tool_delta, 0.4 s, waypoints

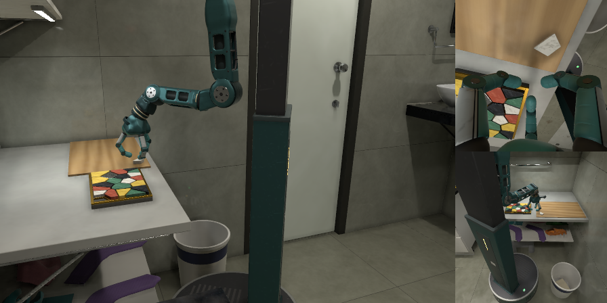R -326 418 1287, -3 100 -1, 100 3 9, 36, tips 0 -27 136, 23 13 137, -23 13 137. Base. Camera 470, 0 29 96, 100 -1 0

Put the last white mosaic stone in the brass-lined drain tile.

R564499511497501520499t500501500i500500500m500501500 B500500500
